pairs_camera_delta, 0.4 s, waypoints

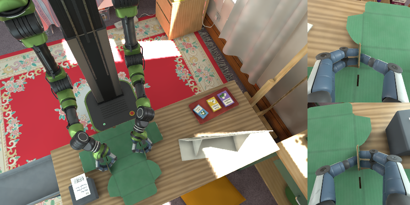R -244 356 1227, 26 86 43, -91 37 -17, 0, tips 0 -7 128, 12 7 130, -12 7 130. L -51 279 1263, 26 87 42, -92 36 -18, 0, tips 0 8 128, 12 -7 130, -12 -7 130. Base. Camera 2198, 1 -42 -91

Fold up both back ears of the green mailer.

R: position x=+2 y=-12 z=-1 rotation rx=-0.5 ry=-0.1 rz=+0.0 thumb thumb_x=+0 thumb_y=+9 thumb_z=-7 index index_x=+0 index_y=-8 index_z=-5 middle middle_x=+0 middle_y=-8 middle_z=-4 | L: position x=+2 y=-11 z=-1 rotation rx=-0.3 ry=-0.1 rz=+0.0 thumb thumb_x=+0 thumb_y=-8 thumb_z=-5 index index_x=+0 index_y=+6 index_z=-3 middle middle_x=+0 middle_y=+7 middle_z=-4 | base forward=-61 left=+49 turn_left=-0.3
